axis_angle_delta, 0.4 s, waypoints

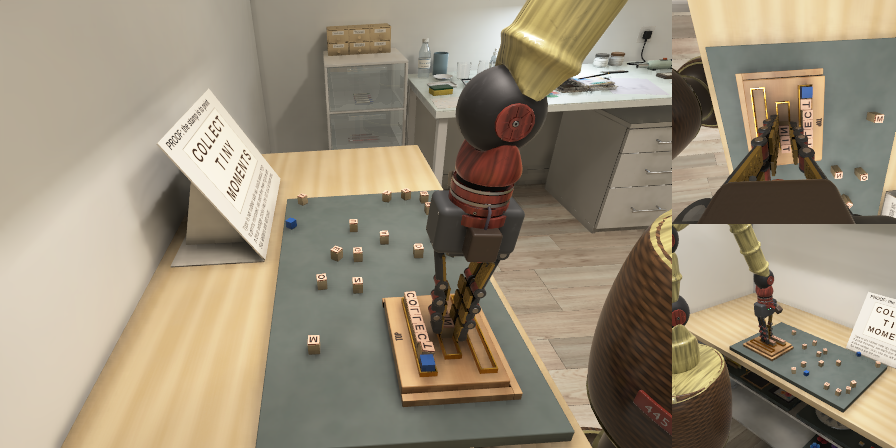R 431 -163 72, 7 -3 -100, 93 -36 8, 15. Camera 703 157 472, -30 -80 -53, -93 38 -5

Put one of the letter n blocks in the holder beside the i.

position: 0.1 -0.4 -0.2; rotation: 0.37 0.93 0.01 4.8; gripper: 0.0
